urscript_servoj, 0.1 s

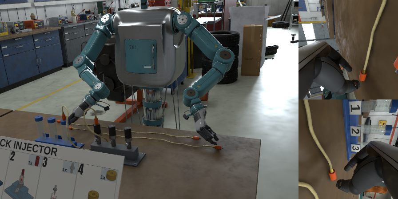R joints 50 16 -79 74 -7 -89 48, 538 -202 41, 7 -71 -70, 100 7 4, 14, tips 16 26 124, 15 67 125, 6 43 74. L joints 31 53 -56 85 -6 -65 44, 485 513 39, -3 72 -69, -100 -7 -3, 13, tips 15 -27 124, 15 -67 126, 7 -44 74. Torso joints 392. Base. Camera 1588 763 630, -84 -42 -34, -43 90 -5
servoj([0.8727, 0.2790, -1.3842, 1.2869, -0.1210, -1.5501, 0.8320]) # right
rq_move(219) # right
set_thumb([0.016, 0.026, 0.124]) # right
set_index([0.015, 0.067, 0.125]) # right
set_middle([0.006, 0.043, 0.074]) # right
servoj([0.5492, 0.9312, -0.9812, 1.4783, -0.1073, -1.1408, 0.7610]) # left
rq_move(219) # left
set_thumb([0.015, -0.027, 0.124]) # left
set_index([0.015, -0.067, 0.126]) # left
set_middle([0.007, -0.044, 0.074]) # left
set_torso([0.392])
set_base([0.000, 0.000, 0.0000])

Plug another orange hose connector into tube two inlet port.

servoj([0.8546, 0.2647, -1.4010, 1.2188, -0.1346, -1.4952, 0.8665]) # right
rq_move(218) # right
set_thumb([0.015, 0.026, 0.124]) # right
servoj([0.5421, 0.9002, -0.9913, 1.3967, -0.1382, -1.0840, 0.7902]) # left
rq_move(221) # left
set_thumb([0.016, -0.026, 0.125]) # left
set_index([0.015, -0.066, 0.125]) # left
set_middle([0.007, -0.043, 0.074]) # left
